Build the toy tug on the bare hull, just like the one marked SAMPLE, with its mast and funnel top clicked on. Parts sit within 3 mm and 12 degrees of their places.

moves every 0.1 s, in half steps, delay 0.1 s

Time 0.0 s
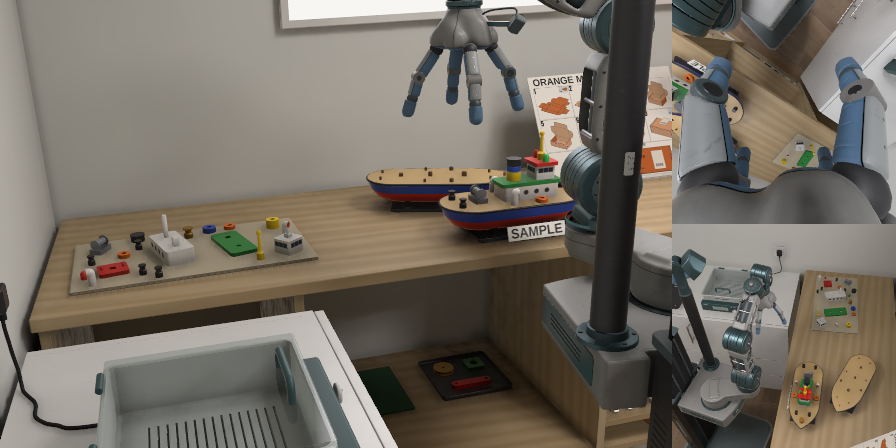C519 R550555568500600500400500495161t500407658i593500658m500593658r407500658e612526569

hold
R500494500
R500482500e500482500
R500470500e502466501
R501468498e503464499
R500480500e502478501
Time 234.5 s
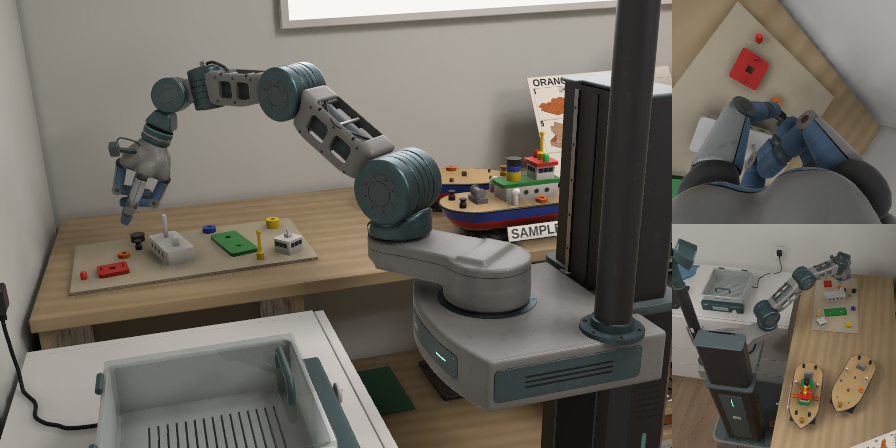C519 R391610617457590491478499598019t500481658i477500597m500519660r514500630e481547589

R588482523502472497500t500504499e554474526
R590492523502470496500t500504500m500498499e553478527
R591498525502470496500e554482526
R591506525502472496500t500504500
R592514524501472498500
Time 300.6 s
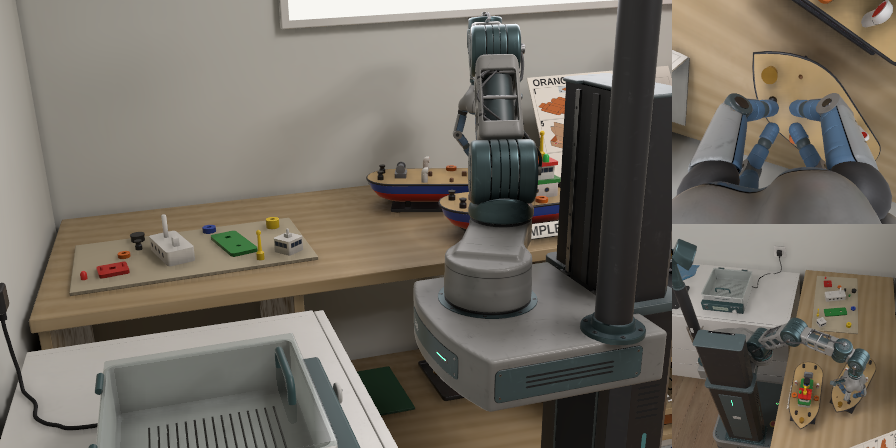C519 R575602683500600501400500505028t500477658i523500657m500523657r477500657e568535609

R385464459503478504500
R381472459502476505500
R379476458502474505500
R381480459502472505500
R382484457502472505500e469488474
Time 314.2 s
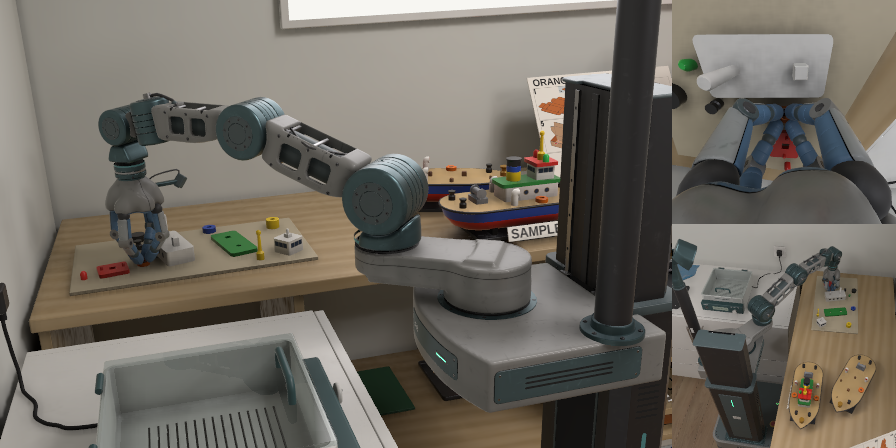C519 R395629603500600500473500404010t500486658i515500658m500515657r486500658e459562570

Rt500505500i495500500r506500499
Rt500505500i497500500m500498500r506500499
Ri498500499r504500499
Rt500504497i493500496m500494497r506500496
Rt500507495i489500493m500489494r511500493
Rt500508495i487500493m500488494r512500493
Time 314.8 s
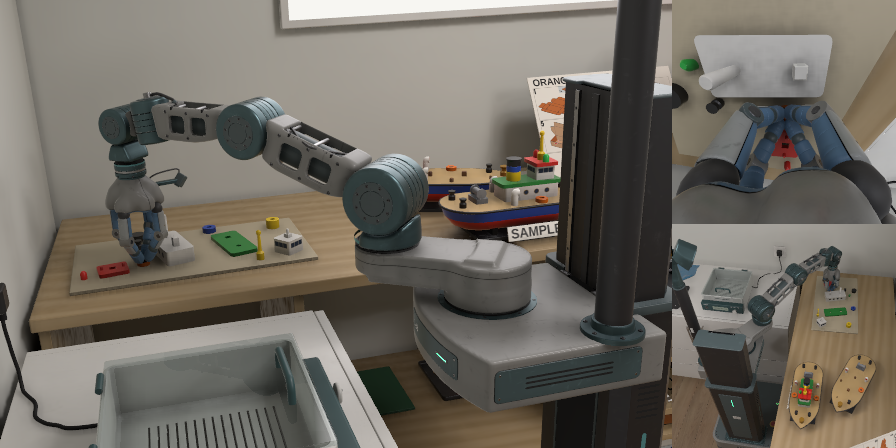C519 R395629603500600500473500404005t500489658i513500658m500513658r488500658e459562570

hold
Rm500488494
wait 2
R502482501
R505460503
R526440510500504500500t500506497i491500496m500492496r509500496
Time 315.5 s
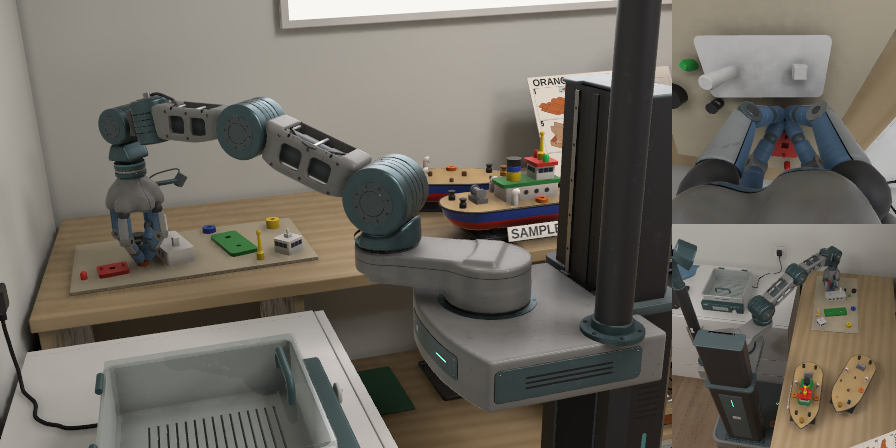C519 R395627603500600500473500404004t500489658i512500658m500512658r489500658e460561570

R551434519500508500500
R577434531500510500500i491500495r510500495
R597440540500514500500t500507496i490500494m500490495r511500494
R610448545498516499500t500508496i488500494m500489494r512500494
R614456545498518499500r512500493
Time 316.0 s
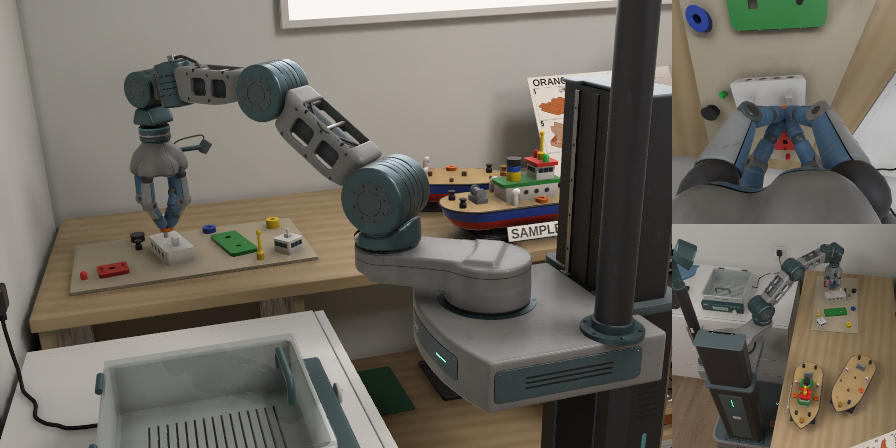C519 R411612609500600501465500406005t500489658i512500658m500512658r489500658e471543570

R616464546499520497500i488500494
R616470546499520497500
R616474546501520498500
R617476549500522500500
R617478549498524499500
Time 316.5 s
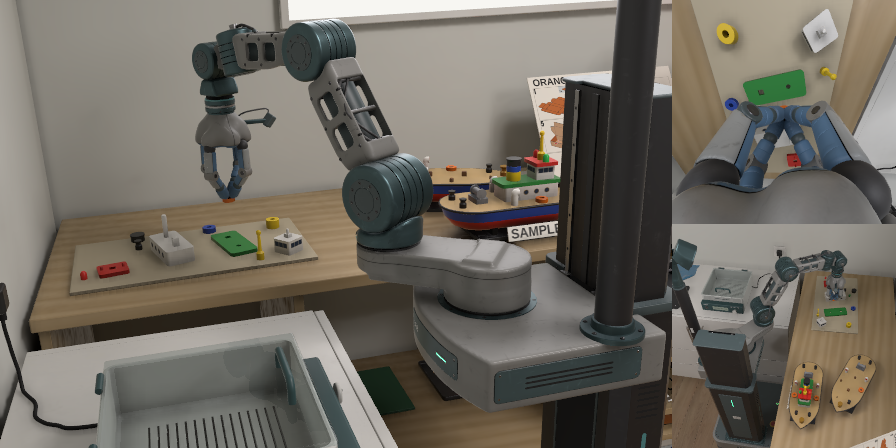C519 R445602623499600501448500415005t500489658i512500658m500512658r489500658e495527569

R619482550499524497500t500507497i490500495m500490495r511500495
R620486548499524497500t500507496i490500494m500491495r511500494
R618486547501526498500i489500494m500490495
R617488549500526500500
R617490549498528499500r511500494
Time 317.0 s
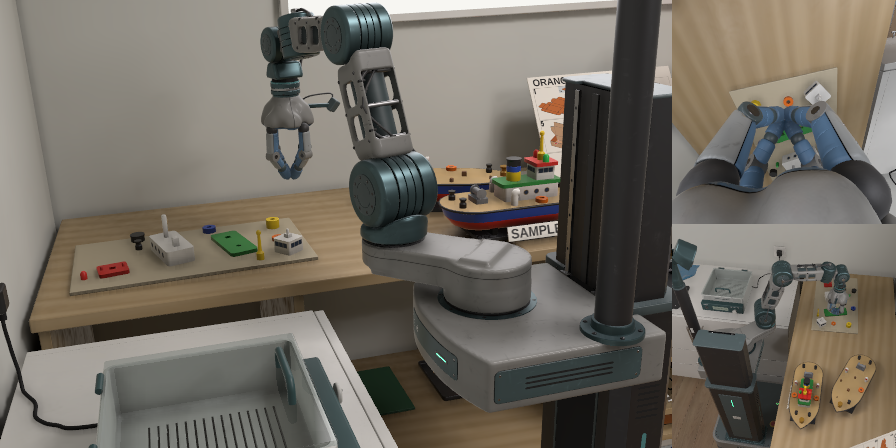C519 R473598634500600500431500427002t500490657i511500657m500511657r490500657e507524571

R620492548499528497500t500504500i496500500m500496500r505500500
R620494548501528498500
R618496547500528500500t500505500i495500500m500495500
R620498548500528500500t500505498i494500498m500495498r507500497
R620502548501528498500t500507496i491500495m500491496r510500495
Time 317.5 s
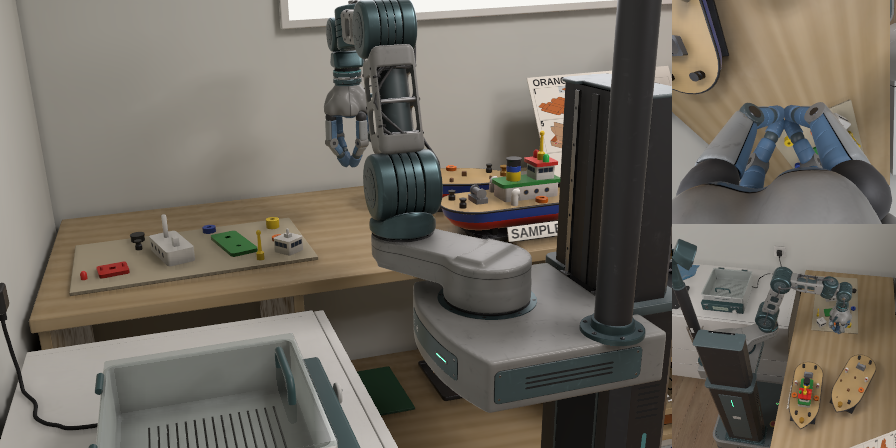C519 R505596647500600500415500448004t500489659i511500659m500512659r489500660e519523577

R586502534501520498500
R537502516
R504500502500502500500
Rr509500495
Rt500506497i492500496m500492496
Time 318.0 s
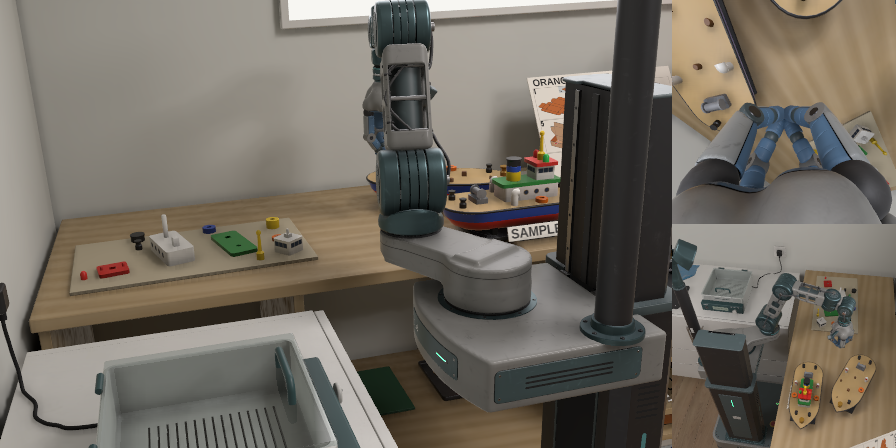C519 R523596655500600500408500461002t500490659i511500659m500511659r490500659e525524583

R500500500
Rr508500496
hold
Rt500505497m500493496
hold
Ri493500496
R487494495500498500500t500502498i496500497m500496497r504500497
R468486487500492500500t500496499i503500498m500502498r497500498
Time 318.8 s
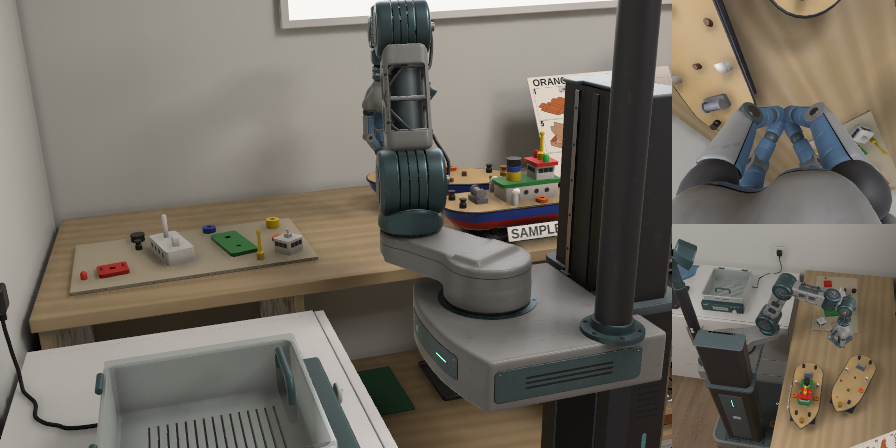C519 R523596654500600500408500461003t500489658i511500659m500511659r489500659e525524583

R442490477500486500500t500491499i508500499m500508499r491500498
R423500469500480500500t500491499i509500499m500508499r490500499
R404514463500476500500i506500500m500506500r493500500
R391526458500472500500t500498500
R386536453500470500500
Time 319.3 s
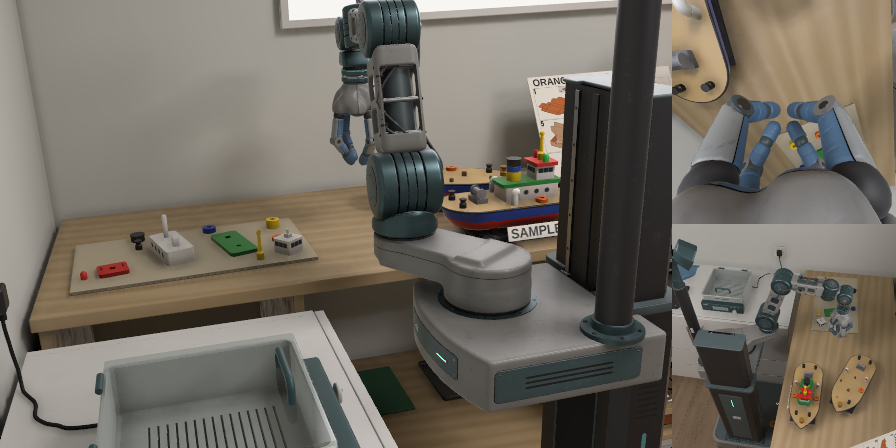C519 R504596647500600500416500446020t500480657i519500657m500519657r480500658e519523577

R386540453500470500500r501500500
R389544457500470500500t500501500
R391550458500468500500
R403552460499470502500i499500500m500499500
R416548465499474502500t500501500r501500500
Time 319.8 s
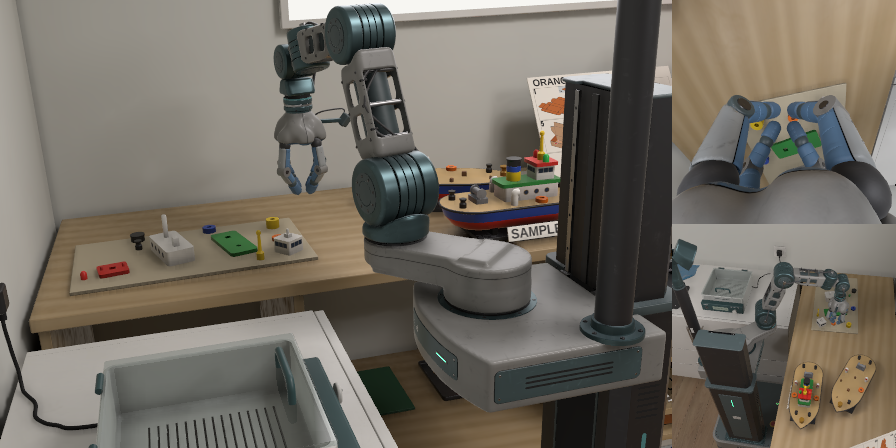C519 R471610634501600500437500422020t500481657i519500657m500519657r481500658e505525573

R438540475502482501500
R459530484502490501500
R478518490
R492506498499498502500
hold
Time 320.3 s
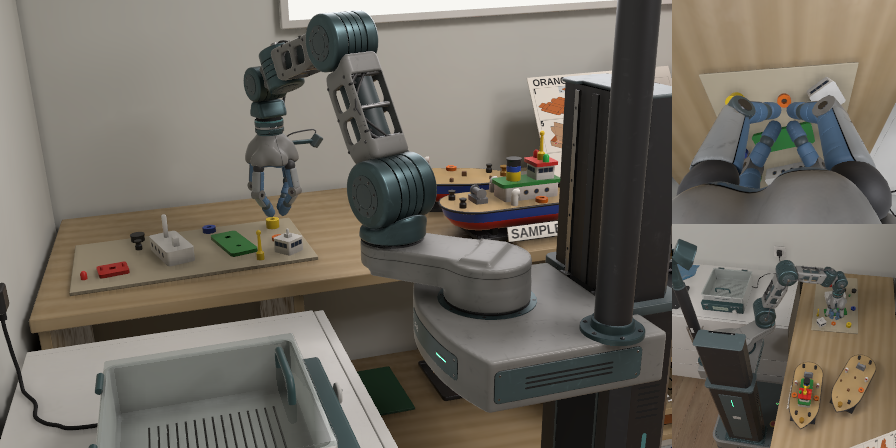C519 R461617630500600500445500417018t500481657i519500657m500518657r481500658e499527574

hold
hold
hold
R502514501
R502530501
R500544500
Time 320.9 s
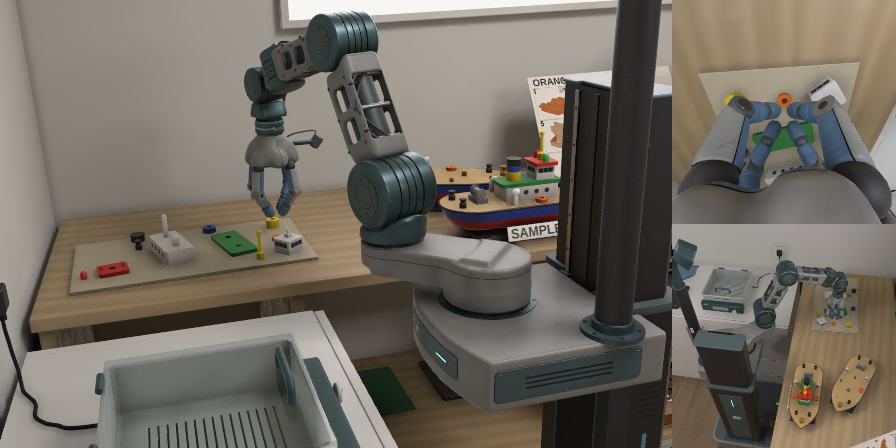C519 R461619630500600499445499416018t500481657i519500657m500518657r481500658e499528575

R500548500
R501542498
R500530500
R500516500
hold
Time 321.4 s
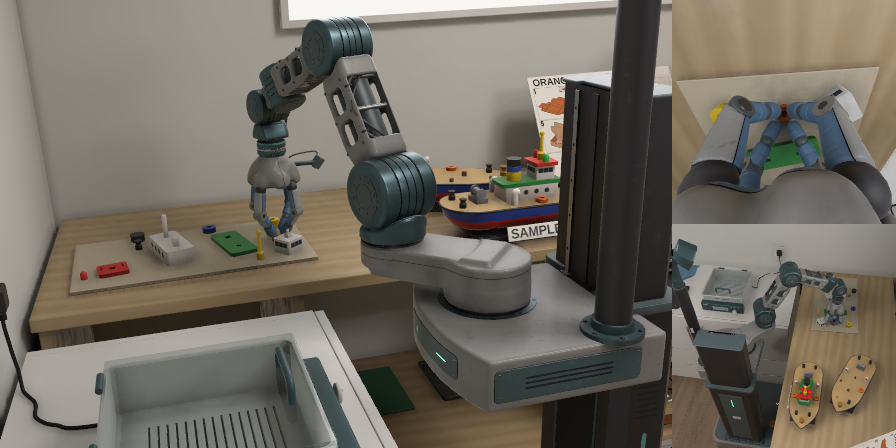C519 R461629630500600499445499416018t500481657i519500657m500518657r481500658e497530577

hold
hold
R498500499
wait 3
Rt500504500i495500500m500495500r505500500
hold
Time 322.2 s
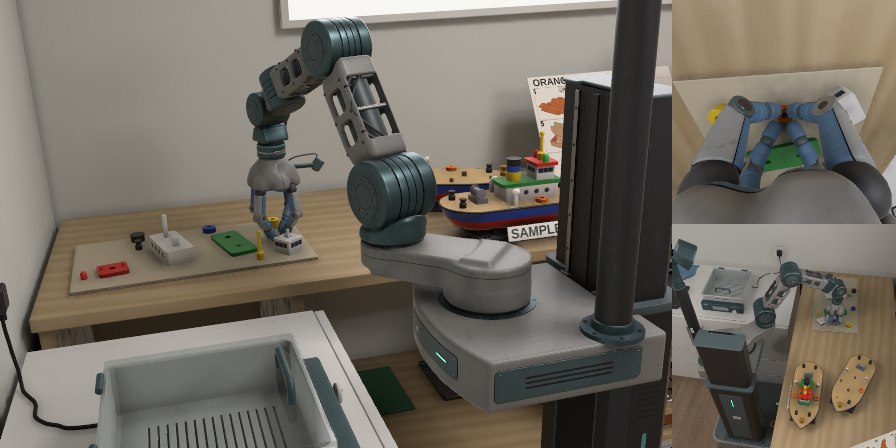C519 R461629630500600500445500416018t500481657i518500657m500518657r482500658e497530578

Rt500504500i495500500m500495500r505500500
Rt500504500i495500500m500495500r506500500
Rt500504500i495500500m500495500r505500500
Rt500505500i495500500m500495500r506500500
Rt500505500i500500499m500494499r507500499
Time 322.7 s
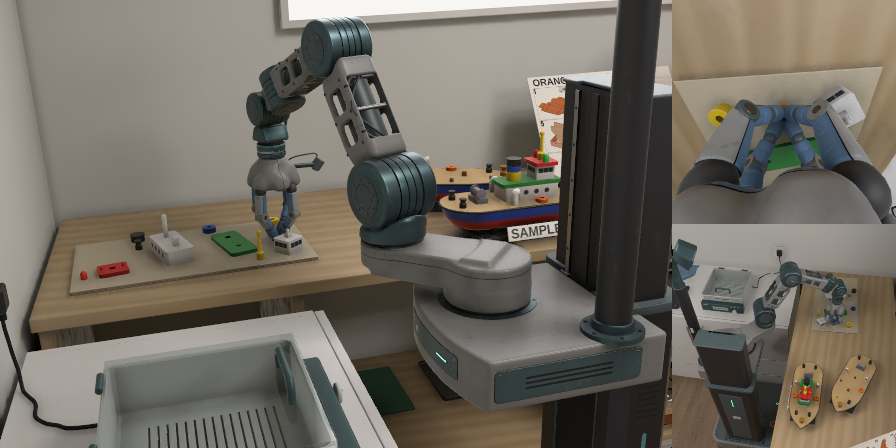C519 R461629630500600500445500416005t500488658i513500659m500512658r488500659e497530577

Rt500506500i500500499m500499499r506500499
Rt500503498i495500497m500495497r505500497
Rt500506496i489500496m500490495r510500494
Rt500508494i485500493m500486492r514500491
Rm500486493r514500492
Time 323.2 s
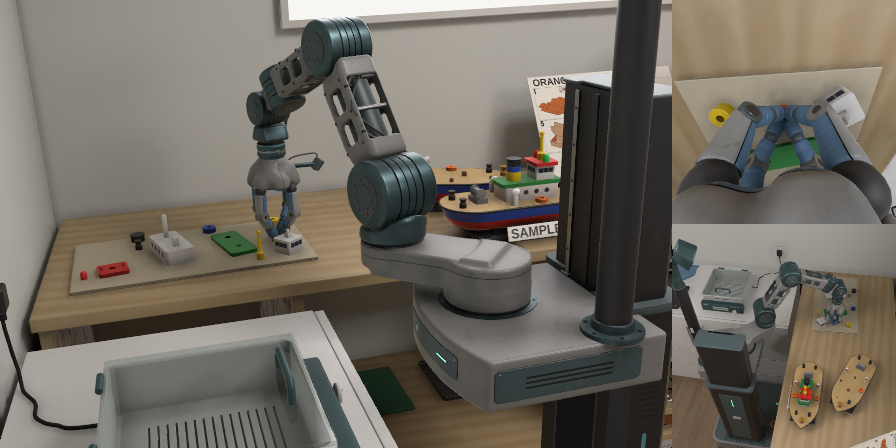C519 R461629630500600500445500416005t500488658i513500658m500512658r489500659e497530577

hold
hold
R508488502500502500500
R518474508500504500500
R541464516500508500500t500506497i489500495m500490495r511500495
R563460526500514500500
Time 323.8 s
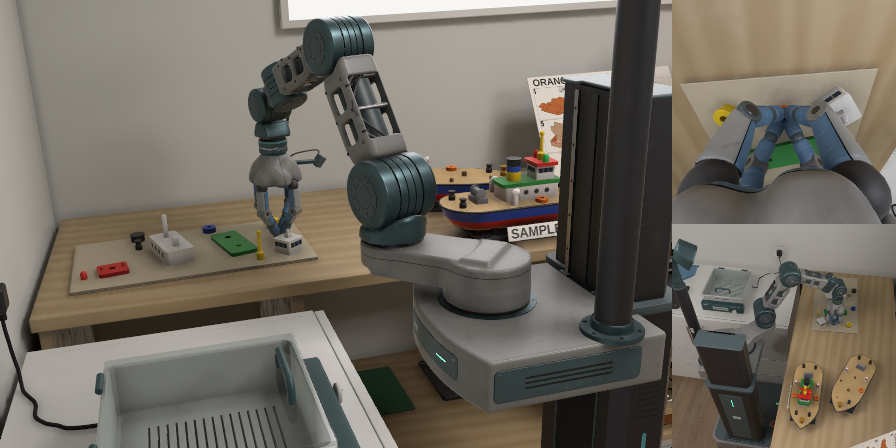C519 R463626631500600500444500417004t500488658i512500658m500512658r489500659e498529577

R585456533500518500500
R598454538500522500500
R603456541500524500500
R605458542498524499500t500507497m500489495r511500494
R607458543499524497500i488500494m500488494r512500494
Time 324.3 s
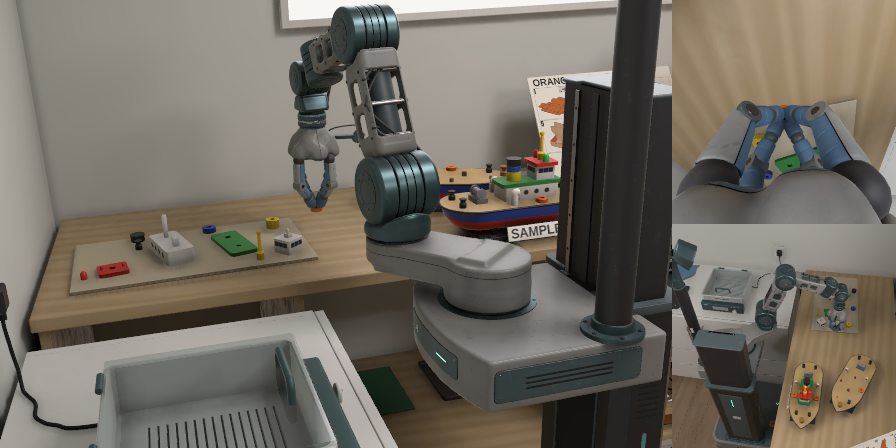C519 R485615640499600500430500428004t500488658i512500659m500512659r489500659e510525576

R607462543501526498500t500508496i487500493m500487493r513500493
R607464543500526500500r514500492
R609468542498526499500t500507496i488500493m500488493r512500493
R610472545498526499500t500506497i490500495m500490495r511500495
R608476544500526500500t500507497i488500494m500488494r512500494
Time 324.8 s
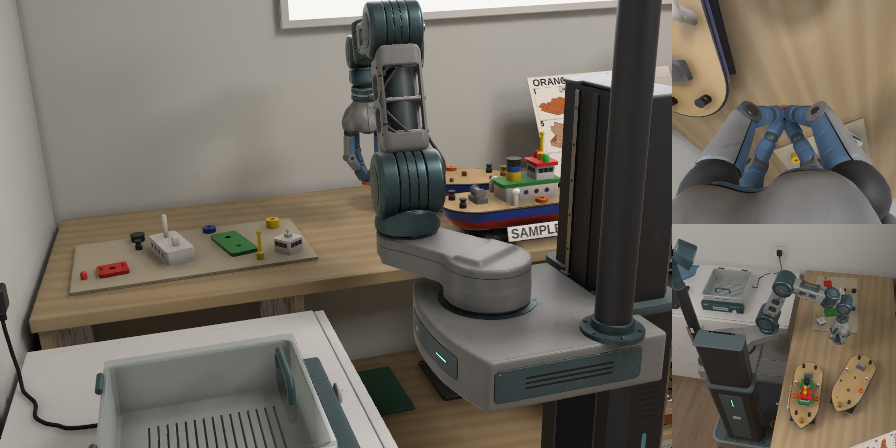C519 R517604652500600500414500449004t500488658i512500658m500512659r489500659e525524583

R611480543500526500500t500506497i490500495m500490495r511500494
R611486543501524498500
R610498545501524498500
R605510542500522500500i489500495m500489495
R592524537500520500500
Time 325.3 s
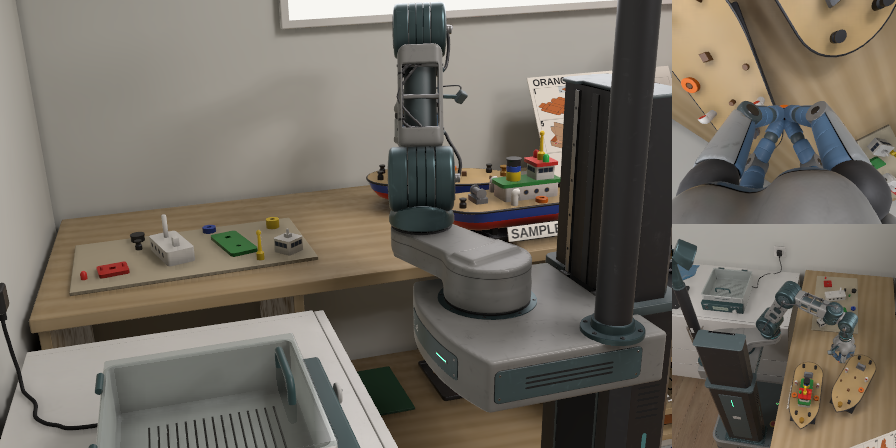C519 R544600663500600500405500468004t500488658i512500659m500512659r489500659e535526592

R571534528501514498500
R543536517501508498500t500507497i488500494m500489494r512500494
R520530509503504499500t500508496i487500493m500487493r513500493
R508518502t500507497i489500494m500489494r512500494
R503506499500502500500r511500494
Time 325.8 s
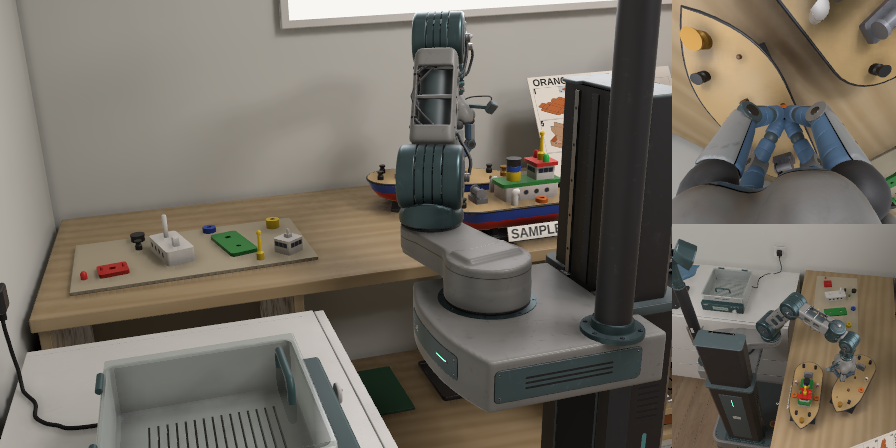C519 R561609670500600500402500479004t500489658i512500659m500512659r489500659e544531601

R500500500t500506497
hold
hold
Ri490500495
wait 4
R501500498
hold
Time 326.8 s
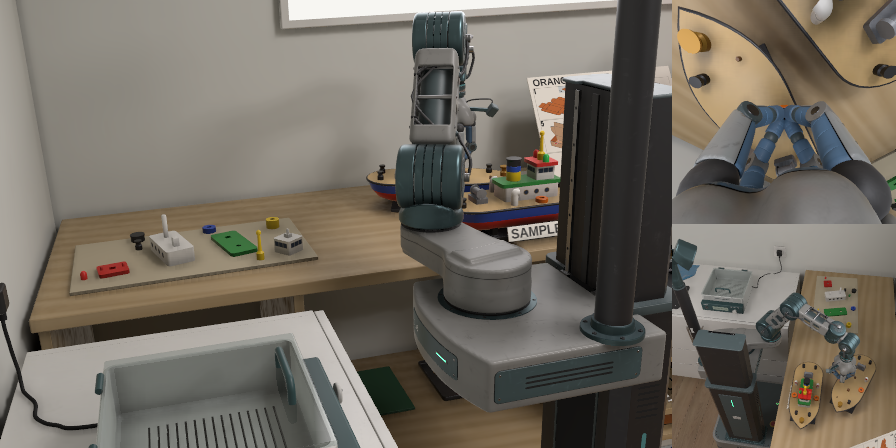C519 R561609670500600500402500480004t500489658i512500659m500512659r489500659e544531601

hold
hold
R498500499
R497502501
R497506501
R500510500
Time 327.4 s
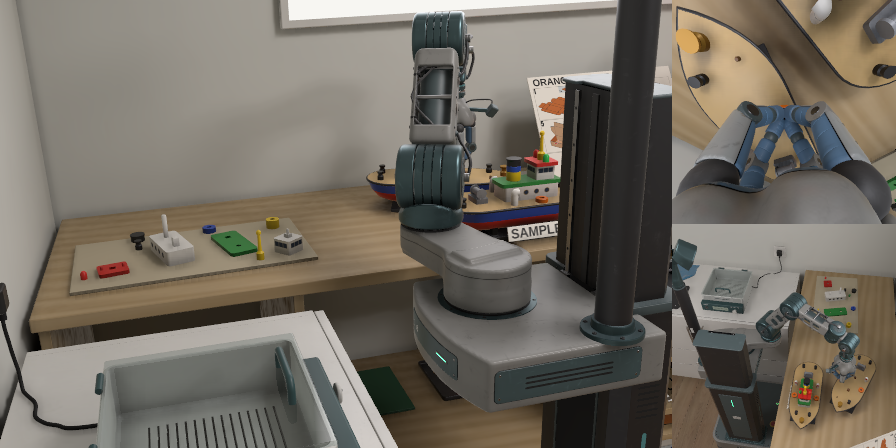C519 R560609670500600500402500480004t500489658i512500659m500512659r489500659e544531601

R501510498
R501510498
R498510499
R498508499
Ri489500494
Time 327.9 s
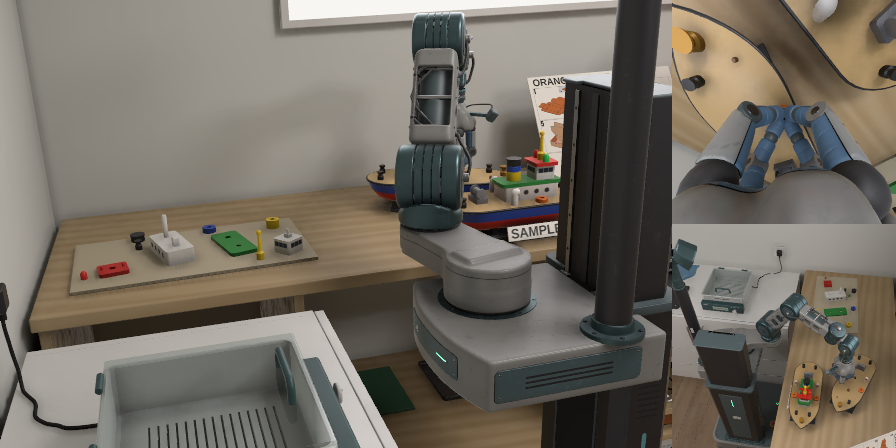C519 R561612670500600500402500480004t500488658i512500659m500512659r489500659e544531601

Rt500507496i488500493m500488493r512500493
Rt500508496i487500493m500487493r513500493
R500502500r514500493
hold
Rt500505497i491500495m500491495r509500495
Rt500499498i499500497m500500497r500500497
Rt500495500i505500499m500505499r494500499
Rt500494500m500506499r494500499
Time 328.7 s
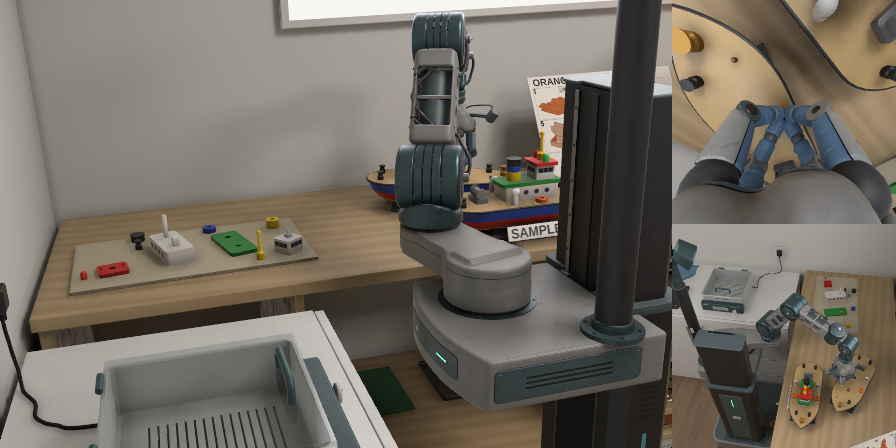C519 R561612670500600500402500480005t500488657i512500657m500512657r488500658e544531601

Rr495500500
Rt500498500
Ri501500500
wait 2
R500488500t500488500i512500500m500512500r488500500
R495476497500498500500t500476500i524500500m500524500r476500500
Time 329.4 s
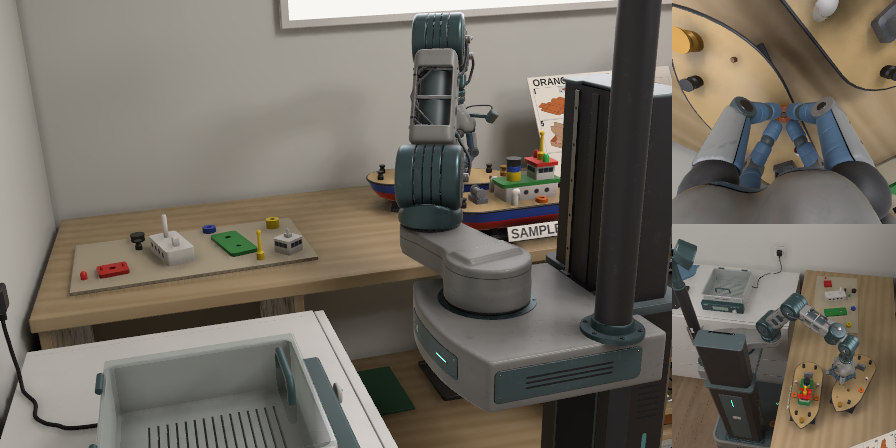C519 R561612670500600500402500480017t500482658i517500657m500518657r483500657e544531601

R470468488500494500500t500471500i534500500m500534500r466500500
R438468475500492500500t500471500i532500500m500532500r468500500
R407474465500498500500t500480500m500521500
R389480457500508500500
R381486455500516500500
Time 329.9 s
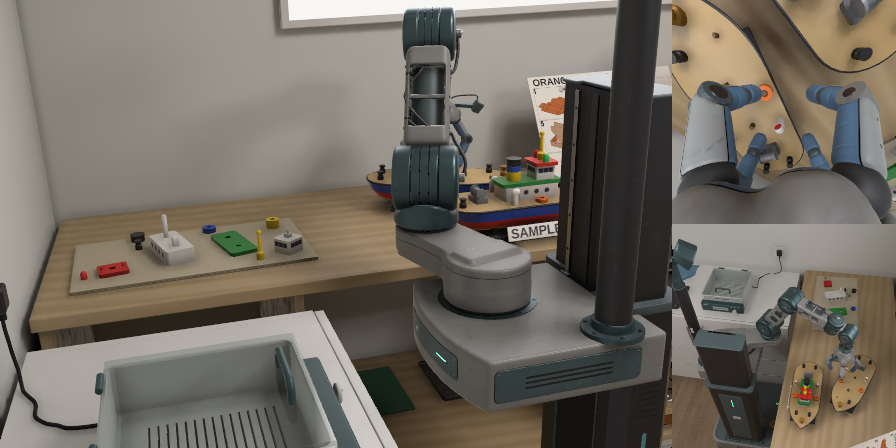C519 R546605664500600500403500478093t500444658i556500658m500556658r444500658e534527592

R379490454500522500500
R379492454497526501500
R379492454497530501500
R379494454499530502500
R379496454500530500500
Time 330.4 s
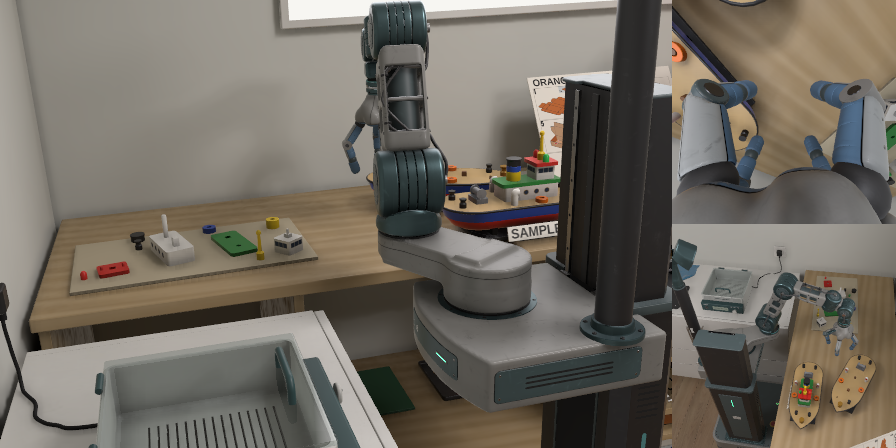C519 R516602653500600500400500498098t500441658i558500658m500558658r442500658e522524582

R379498454500526500500
R379500454499524502500
R379500454499518502500
R381500455499510502500
R380502452499506502500
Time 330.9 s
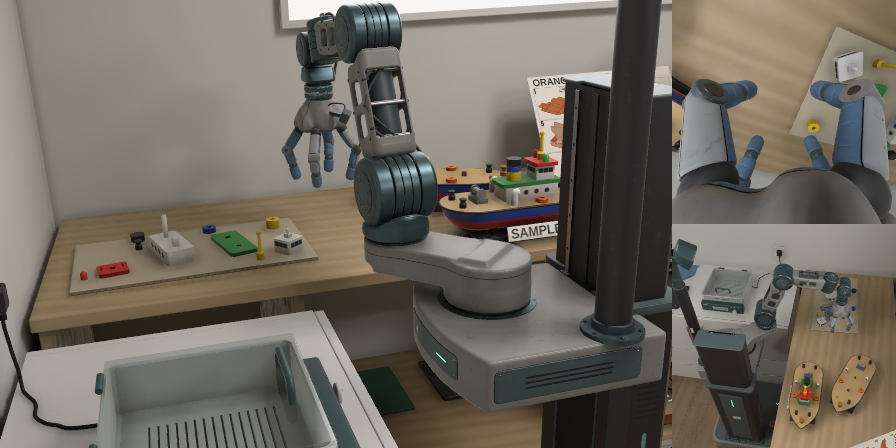C519 R481602639500600500403500522098t500441658i558500658m500558658r442500658e506525573

R380502452500506500500
R379504454500504500500
R379506454501504503500
R381508455501506503500
R381508455499506502500
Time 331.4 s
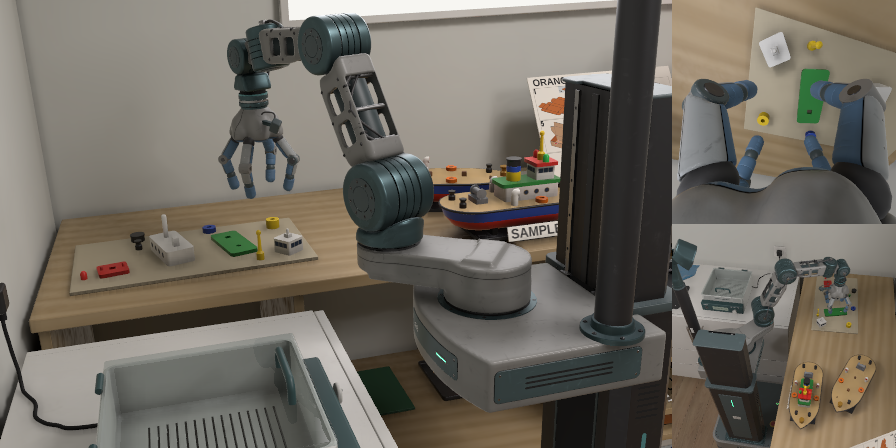C519 R451603628500600500404500527098t500441658i558500658m500558658r442500658e495529571

R381510455500506500500
R383514456
R392516459501500503500
R409516466501496503500
R433516477501492503500
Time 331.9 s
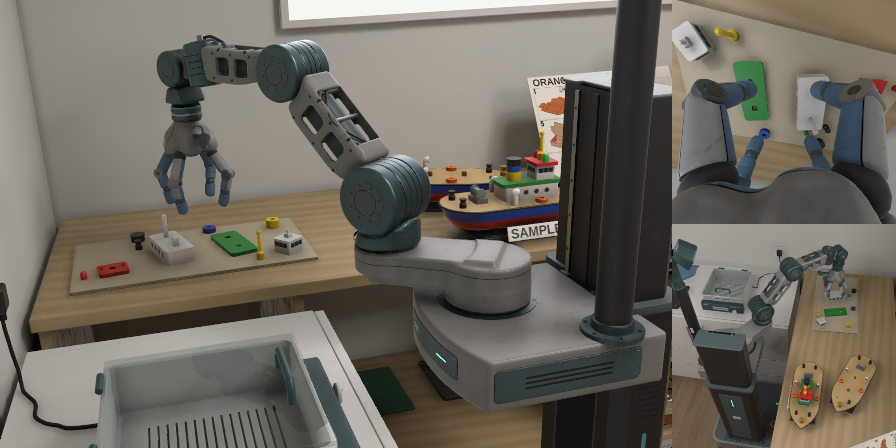C519 R420606615501600500405501531098t500441658i558500658m500558658r442500658e476540571

R452514483501492503500
R477508492
R494502499
hold
hold
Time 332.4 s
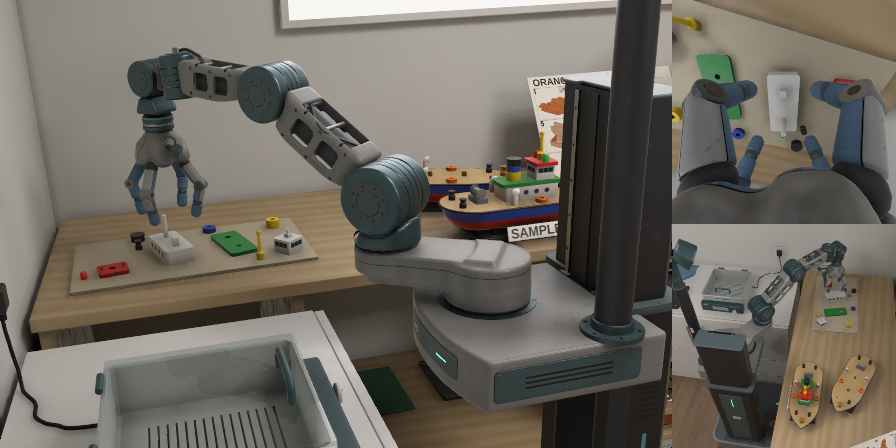C519 R409609611500600500404500527098t500441658i558500658m500558658r442500658e470547571

hold
R499522502
R501544503
R501566503
R500576500
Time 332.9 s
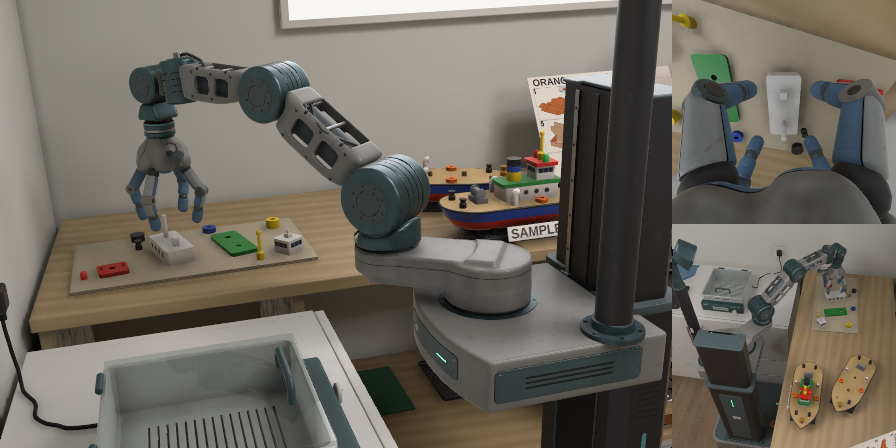C519 R409613612500600500404500527098t500441658i558500658m500558658r442500658e469547571

R500568500500500500500
R500550500
R500526500
hold
hold
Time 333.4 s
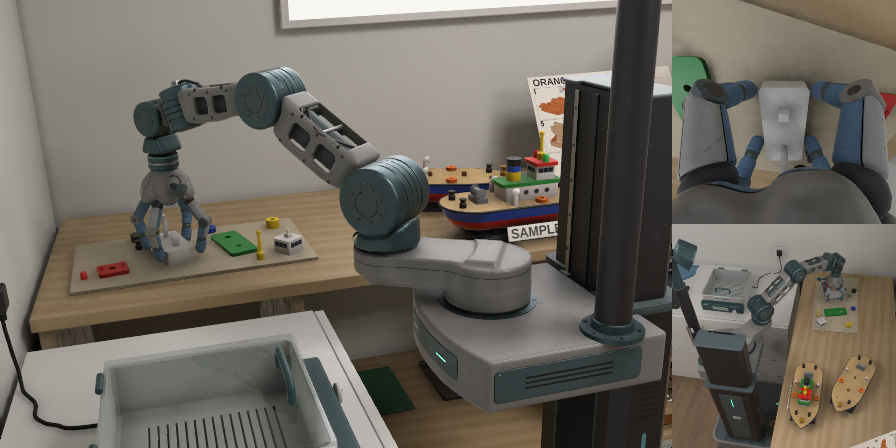C519 R409628612500600500404500527098t500441658i558500658m500558658r442500658e468549572

hold
hold
Rt500512500i488500500m500488500r512500500
hold
Rt500511500i489500500m500489500r511500500
Rt500500499i497500499m500497499r503500499
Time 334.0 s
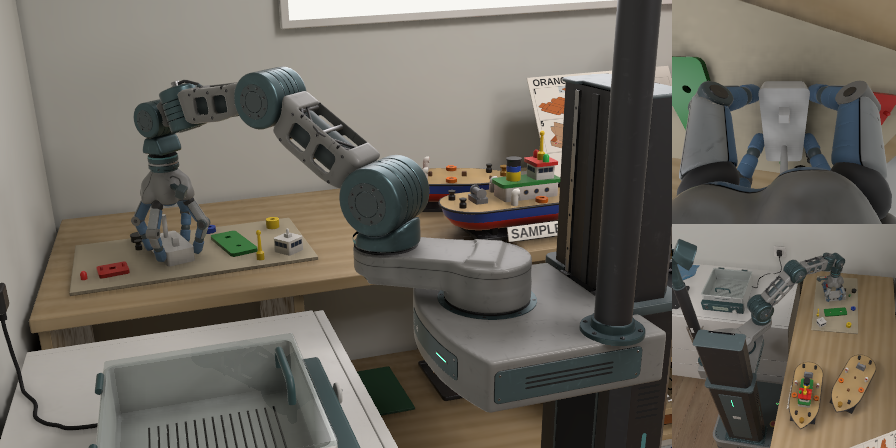C519 R409628612500600500404500527085t500448658i552500658m500552658r448500658e468549572

Rt500504498i490500498m500491498r509500498
Rt500508497i484500496m500485496r515500496
Rt500509498i485500497m500485497
Rr514500497
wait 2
R504480502
R511460506
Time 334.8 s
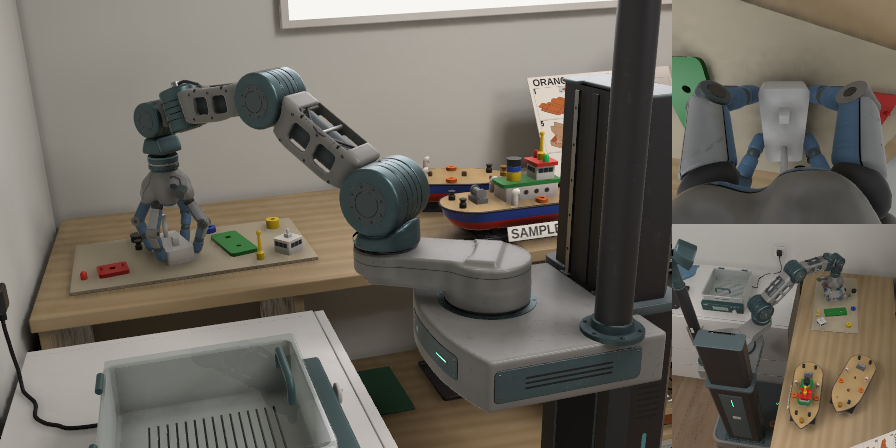C519 R409628612500600500404500527083t500449657i551500657m500551657r449500657e468549572

R532444516500498500500
R561440527500494500500
R588444539500486500500e555450500
R603450545500478500500e561452502
R610456549498476499500
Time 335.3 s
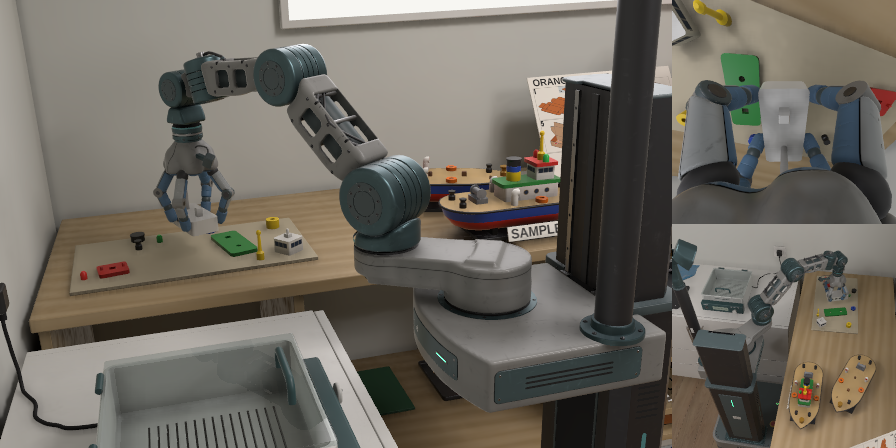C519 R424614619499600500402499520083t500449657i551500657m500551657r449500657e477540572

R615462552499476497500
R617466553501476498500
R613470551501476498500
R615474552499478497500
R616476555499480497500
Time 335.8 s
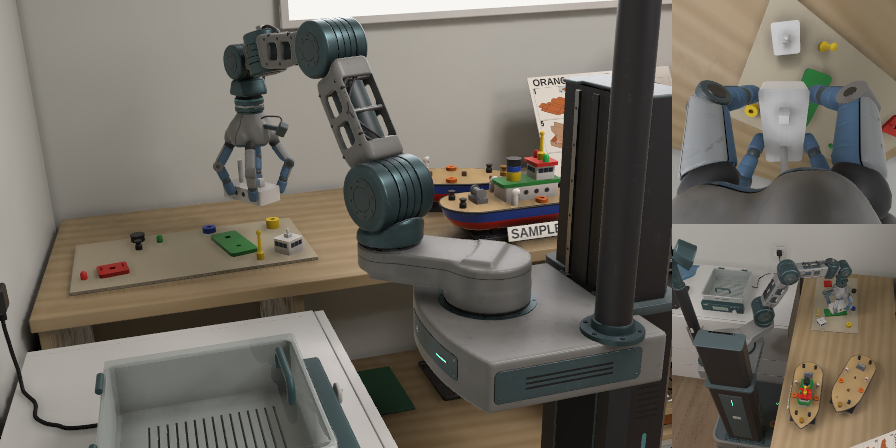C519 R454605632499600500400499497083t500449657i551500657m500551657r449500657e495530573

R617478553500480500500
R618480551500480500500
R617482553501480498500
R617484553499480497500
R617486553498480499500
